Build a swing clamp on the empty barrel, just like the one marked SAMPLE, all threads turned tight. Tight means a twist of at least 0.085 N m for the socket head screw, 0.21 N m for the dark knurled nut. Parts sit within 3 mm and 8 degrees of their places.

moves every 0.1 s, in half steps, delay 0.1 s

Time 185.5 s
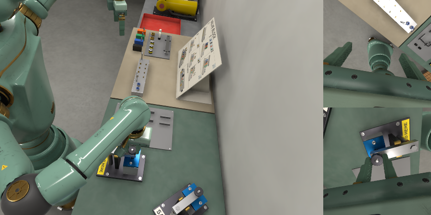C550 R496666332500600500401500511026e448619278 L467632467501600500533500406110e411593511

hold
R498498499
hold
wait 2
R498480499
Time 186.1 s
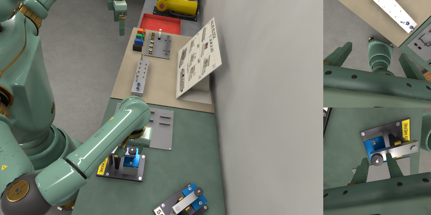C550 R496666332500600500401500510041e448619278 L467632467501600500533500406110e411593511

R498456499500500500503
R492432500
R480416499500500500514
R464414494
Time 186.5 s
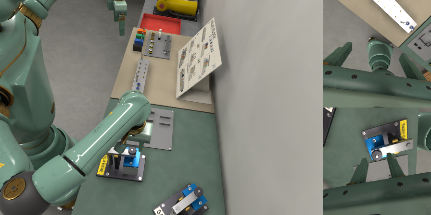C550 R495658332501600500401500510044e447616278 L467632467500600500533500406110e411593511

R453422491500500500506
R455442492
R466462495
R482482497
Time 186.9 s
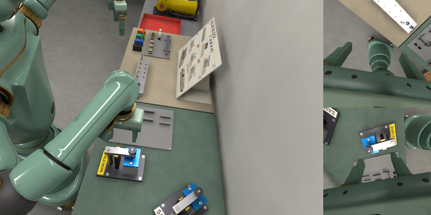C550 R487642330501600501401501510061e443609276 L467631466501600500533500406110e411593511

R494494498
hold
hold
hold
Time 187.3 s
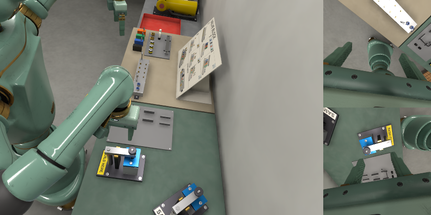C550 R485640330501600500401501510061e442608275 L467632467500600500533500406110e411593511

hold
hold
hold
hold
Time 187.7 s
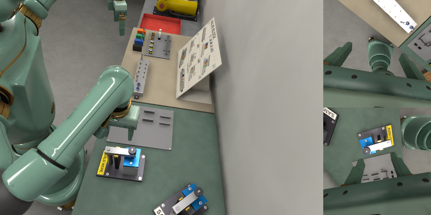C550 R485640330501600500401501510061e442608275 L467632467501600500533500406110e411593511

hold
hold
hold
hold
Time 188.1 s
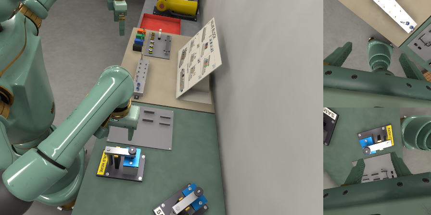C550 R485640330501600500401501510061e442608275 L467632467501600500533500406110e411593511

done
